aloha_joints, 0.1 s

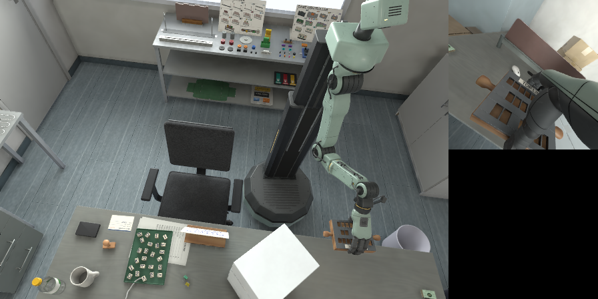R joints -14 11 113 -10 -88 14, 613 111 250, 1 0 -100, 100 -6 1, 115, tips 20 -19 144, 28 133 144, 5 132 147, -16 133 143. Torso joints 747. Base. Camera 972 -558 1500, -55 4 -84, 0 100 5
[-0.238, 0.189, 1.976, -0.178, -1.530, 0.242, 1.00, 0.020, -0.019, 0.144, 0.028, 0.133, 0.144, 0.005, 0.132, 0.147, -0.016, 0.133, 0.143, 0.747, 0.000, 0.000, 0.000]

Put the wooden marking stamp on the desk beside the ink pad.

[-0.181, 0.154, 2.128, -0.138, -1.644, 0.161, 1.00, 0.015, 0.007, 0.148, 0.027, 0.115, 0.149, 0.006, 0.116, 0.149, -0.015, 0.125, 0.145, 0.747, 0.000, 0.000, 0.001]
